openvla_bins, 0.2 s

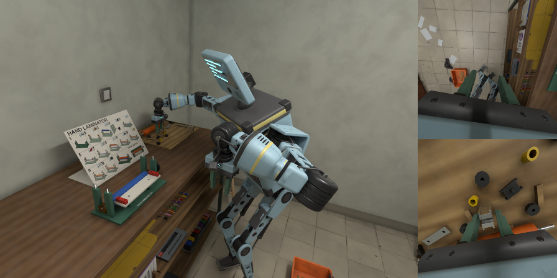R -369 -65 1767, -6 91 41, -50 33 -80, 36. L 39 174 840, -6 91 41, -80 -28 53, 48. Base. Camera 719, 5 -91 -41

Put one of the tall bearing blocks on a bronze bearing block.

128 128 128 129 129 129 83 128 128 128 128 128 128 112 128 128 128
